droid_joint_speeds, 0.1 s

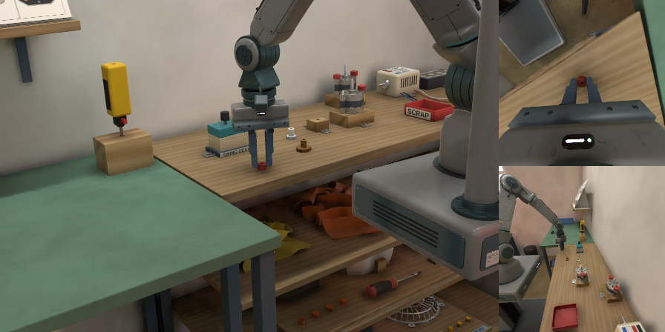R joints -83 32 -41 121 33 40 41, 338 318 825, 0 0 -100, 37 93 0, 19. Torso joints 440. Camera -677 889 1252, 83 -44 -35, -48 -87 -4

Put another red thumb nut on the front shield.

[-0.26, -0.33, -0.29, -0.12, -0.40, 0.38, 0.34, 1.00, 0.000]
